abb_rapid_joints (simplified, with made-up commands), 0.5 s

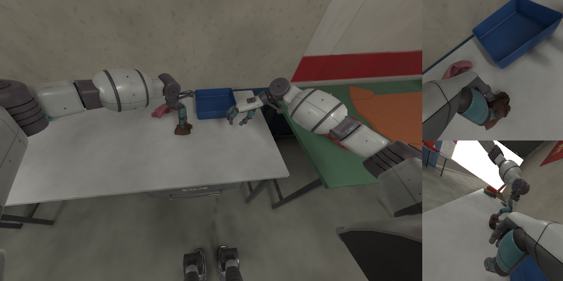R joints 60 51 -50 92 108 -63 -64, 667 -198 921, 2 25 -97, 10 96 25, 37, tips 22 29 153, 30 86 155, 6 87 154. L joints 98 34 -102 87 77 -68 56, 713 101 874, -49 1 -87, -87 3 49, 2, tips 22 -50 153, 33 -72 154, 6 -74 153. Torso joints 521. Base. Head -6 54. Camera 157 -7 1485, 58 -6 -81, -10 -100 0
T_ROB_R: MoveAbsJ [59.9,51.1,-50.1,92.4,107.8,-63.0,-63.9], v10, fine, tool0;
T_ROB_R: g_MoveTo 36.8;
T_ROB_R: Set_thumb [21.8,29.3,153.0];
T_ROB_R: Set_index [29.9,86.2,154.8];
T_ROB_R: Set_middle [5.8,86.8,154.2];
T_ROB_L: MoveAbsJ [98.0,33.7,-102.3,87.1,76.7,-67.9,55.7], v10, fine, tool0;
T_ROB_L: g_MoveTo 2.5;
T_ROB_L: Set_thumb [22.0,-50.1,152.8];
T_ROB_L: Set_index [32.8,-71.8,154.2];
T_ROB_L: Set_middle [6.4,-74.1,152.8];
Set_torso [521.5];
Set_base [0.0,0.0,0.0];
Set_head [-5.7,54.5];

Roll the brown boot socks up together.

T_ROB_R: g_MoveTo 37.0;
T_ROB_R: Set_thumb [21.8,29.4,153.0];
T_ROB_R: Set_index [29.9,86.6,154.8];
T_ROB_L: MoveAbsJ [97.7,32.5,-101.8,84.3,79.6,-69.7,53.1], v30, fine, tool0;
T_ROB_L: g_MoveTo 0.0;
T_ROB_L: Set_thumb [26.1,-85.2,135.7];
T_ROB_L: Set_index [29.5,-50.1,145.0];
T_ROB_L: Set_middle [6.7,-66.4,148.7];
Set_base [0.0,-0.1,0.0];
Set_head [-5.6,54.4];
